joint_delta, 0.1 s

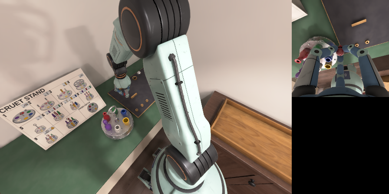R joints 14 18 109 2 44 124, 429 -116 950, 0 -1 -100, -76 -65 1, 15, tips 0 -16 146, 13 7 146, -14 8 147. Torso joints 261. Base. Camera 23 153 1504, 41 -47 -78, -76 -65 0

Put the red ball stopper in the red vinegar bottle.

R454486512497504548485t500512494i484491490m517490490 B500500500
